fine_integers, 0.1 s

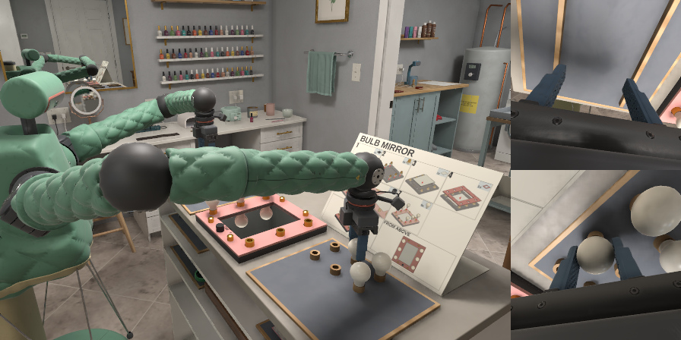R 821 -634 49, 0 0 -100, -29 -96 0, 43. L 610 8 133, 0 0 -100, 18 -98 0, 78. Base. Camera 308 -1269 552, 34 87 -35, 93 -37 -2
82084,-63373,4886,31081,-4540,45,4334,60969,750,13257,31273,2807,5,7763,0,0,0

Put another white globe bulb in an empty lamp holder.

82138,-63354,5062,31084,-4548,39,3817,60968,760,13256,31276,2807,10,7763,0,6,-1
